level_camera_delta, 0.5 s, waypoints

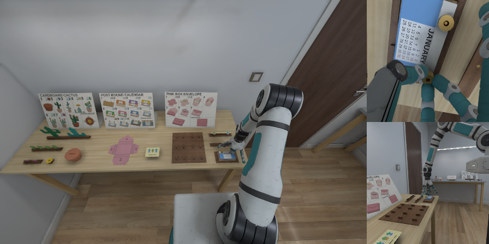R 350 888 499, 0 100 0, 62 0 79, 11, tips 0 -13 146, 92 -30 144, 8 10 146, -8 11 146, -99 -32 141. Base. Camera 936, 0 75 66, 100 0 0

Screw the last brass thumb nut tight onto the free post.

R500500500500620500489t500506497i500500500m493495496r503495497l499500499 B500500500
